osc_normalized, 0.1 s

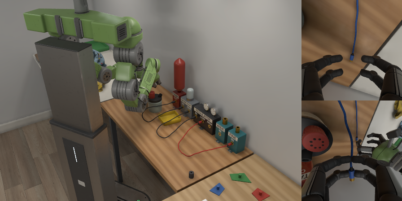R 542 -36 170, 54 37 -76, 16 84 52, 0, tips 19 -7 130, 18 6 129, -18 11 128, -18 -12 129. L 608 89 67, 10 -1 -99, 6 100 0, 40, tips 18 28 131, 18 -28 130, -18 -28 131, -18 28 130. Base. Camera -961 -945 1061, 73 45 -51, 50 -86 -5

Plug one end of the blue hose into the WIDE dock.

[0.000, 0.000, 0.000, 0.000, 0.000, 0.000, 1.00, 0.000, 0.000, 0.000, 0.000, 0.000, 0.000, 0.000, 0.000, 0.000, 0.000, 0.000, 0.000, 0.001, -0.004, -0.035, 0.005, 0.039, 0.002, 0.37, 0.000, 0.000, 0.000, 0.000, 0.000, 0.000, 0.000, 0.000, 0.000, 0.000, 0.000, 0.000, 0.000, 0.000, 0.000]
